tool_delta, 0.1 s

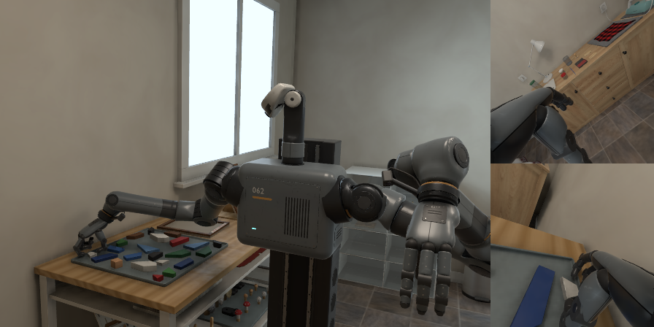R -564 590 1491, 0 100 1, -88 0 -48, 25, tips 17 18 108, 27 75 109, 6 44 75, -13 40 67. L 283 287 626, 0 100 0, 44 0 90, 96, tips 17 13 122, 29 -106 123, 6 -107 125, -18 -107 121. Base. Camera 603, 0 15 99, 100 -3 0

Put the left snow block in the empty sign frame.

R500500503500500500501t500500500i500500500m500500500r500500501 L500500500 B500500500
